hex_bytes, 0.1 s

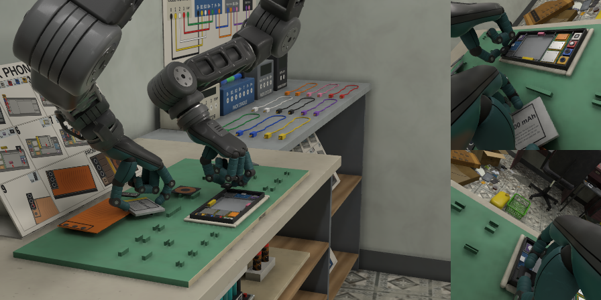R 3 391 1285, 1 100 5, 91 1 -41, 6, tips 18 32 106, 19 61 108, 6 44 64, -10 42 58. L -151 399 1195, -2 100 -3, -83 -3 -56, 33, tips 16 -14 111, 16 -80 112, 6 -43 69, -10 -40 62. Base. Camera 419, 0 24 97, 100 1 0

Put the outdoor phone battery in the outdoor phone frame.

7FE80680E800800800FFF8008008008008008008008008008008008007FF8017D7800800800D2B8008008008008008008008007F1800800800800800800
